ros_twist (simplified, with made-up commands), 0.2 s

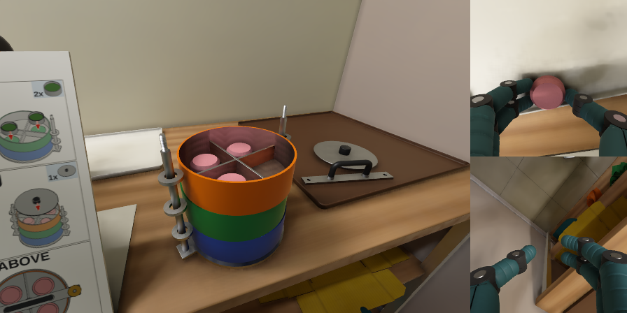R 461 -325 143, -1 -1 -100, 9 100 -1, 30, tips 0 -24 145, 12 23 146, -12 23 147. L 334 534 22, 0 1 -100, 45 -89 0, 36, tips 0 27 145, 12 -26 147, -12 -25 147. Base. Head 24 30. Camera 191 37 261, 79 36 -50, 41 -91 0

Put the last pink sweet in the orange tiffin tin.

right_twist: {linear: {x: 0.000, y: 0.000, z: 0.000}, angular: {x: 0.00, y: 0.00, z: 0.00}}
right_gripper: {position: 0.030}
right_thumb: {thumb_x: 0.000, thumb_y: 0.000, thumb_z: 0.000}
right_index: {index_x: 0.000, index_y: 0.000, index_z: 0.000}
right_middle: {middle_x: 0.000, middle_y: 0.000, middle_z: 0.000}
left_twist: {linear: {x: 0.000, y: 0.000, z: 0.005}, angular: {x: 0.00, y: 0.00, z: 0.00}}
left_gripper: {position: 0.021}
left_thumb: {thumb_x: 0.000, thumb_y: 0.000, thumb_z: 0.000}
left_index: {index_x: 0.000, index_y: 0.000, index_z: 0.000}
left_middle: {middle_x: 0.000, middle_y: 0.000, middle_z: 0.000}
cmd_vel: {linear: {x: 0.000, y: 0.000}, angular: {z: 0.00}}
head: {pan: 0.00, tilt: 0.00}
